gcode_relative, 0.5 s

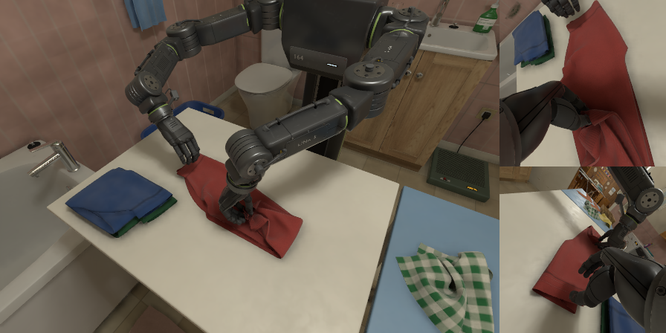R 587 -157 57, 1 8 -100, 9 99 8, 34, tips 13 16 104, 18 62 105, 4 63 105, -11 63 103, -23 65 91. L 640 77 30, -15 40 -91, -32 85 42, 1, tips 12 -32 105, 17 -45 106, 3 -45 105, -11 -43 103, -24 -43 92. Base. Camera 923 292 540, -57 -41 -71, -57 82 -2

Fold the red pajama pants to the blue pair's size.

T2 G91 G1 X4.8 Y-15.0 Z0.8 A-7.3 B-2.9 C0.2 S30.7
T2 M100 (thumb) 0.1 12.4 0.8
T2 M100 (index) 0.9 -12.6 -0.4
T2 M100 (middle) 0.3 -7.6 -0.5
T2 M100 (ring) 0.9 -10.8 -1.0
T2 M100 (little) 1.6 -9.9 -1.5
